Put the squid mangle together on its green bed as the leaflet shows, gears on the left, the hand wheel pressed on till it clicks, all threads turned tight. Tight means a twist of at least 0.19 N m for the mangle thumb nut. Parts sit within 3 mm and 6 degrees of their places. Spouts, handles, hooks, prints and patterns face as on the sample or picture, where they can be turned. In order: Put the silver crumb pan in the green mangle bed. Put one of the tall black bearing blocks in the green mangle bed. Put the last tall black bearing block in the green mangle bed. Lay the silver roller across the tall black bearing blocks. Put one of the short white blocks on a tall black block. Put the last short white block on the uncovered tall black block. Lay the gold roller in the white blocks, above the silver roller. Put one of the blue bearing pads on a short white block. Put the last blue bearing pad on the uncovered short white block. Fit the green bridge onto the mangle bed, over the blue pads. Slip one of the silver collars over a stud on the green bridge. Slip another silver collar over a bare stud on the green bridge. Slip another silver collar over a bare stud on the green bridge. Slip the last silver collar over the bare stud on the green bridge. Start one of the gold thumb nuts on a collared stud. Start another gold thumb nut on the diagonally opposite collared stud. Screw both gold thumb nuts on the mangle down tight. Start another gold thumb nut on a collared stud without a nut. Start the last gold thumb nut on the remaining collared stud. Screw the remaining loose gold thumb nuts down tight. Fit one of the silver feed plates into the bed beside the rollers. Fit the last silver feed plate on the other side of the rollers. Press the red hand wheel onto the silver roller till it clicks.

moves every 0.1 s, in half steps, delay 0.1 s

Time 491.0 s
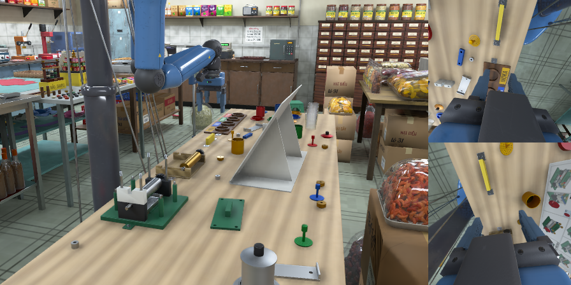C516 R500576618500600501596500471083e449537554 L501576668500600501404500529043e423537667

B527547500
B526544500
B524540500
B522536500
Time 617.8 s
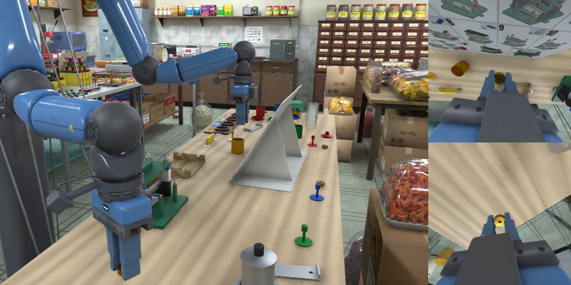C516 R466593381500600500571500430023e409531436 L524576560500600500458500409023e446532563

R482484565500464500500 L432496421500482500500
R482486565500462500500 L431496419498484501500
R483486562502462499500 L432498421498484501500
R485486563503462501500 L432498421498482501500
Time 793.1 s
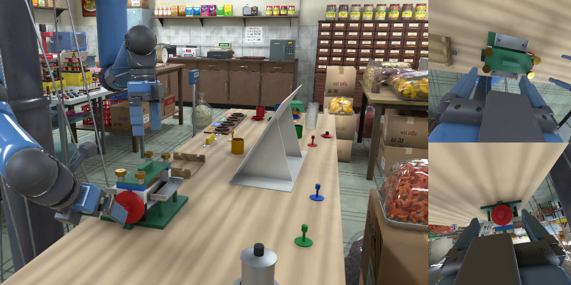C516 R442594430521568571404500528094e379536447 L458565490505599489472491404094e420537561

hold
hold
hold
hold
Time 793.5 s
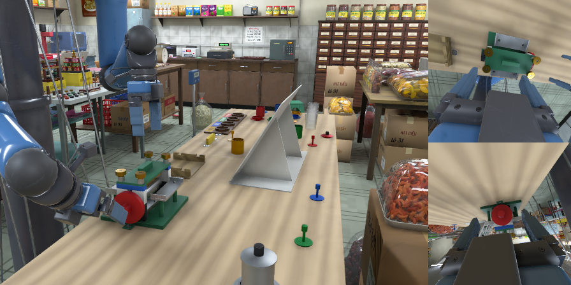C516 R442594430521568571404500528094e379536447 L458565490505599489472491404094e420537561

done
